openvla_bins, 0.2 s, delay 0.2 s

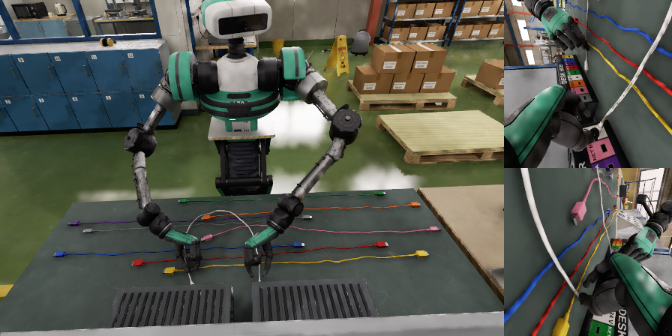R -196 323 888, 19 97 -14, 97 -17 16, 2, tips 15 34 124, 16 59 125, 6 44 74, -10 40 65, -21 40 57. L 18 310 815, 4 99 -16, 100 -4 -1, 11, tips 16 -28 124, 15 -65 125, 7 -43 74, -10 -40 66, -21 -39 60. Base. Camera 795, -3 -81 -59

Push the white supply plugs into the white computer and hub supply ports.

128 129 129 128 128 128 17 128 128 128 128 128 128 128 128 128 128 128 128 128 128 128 128 128 128 128 128 128 30 128 128 128 128 128 128 128 128 128 128 128 128 128 128 128 128 128 128
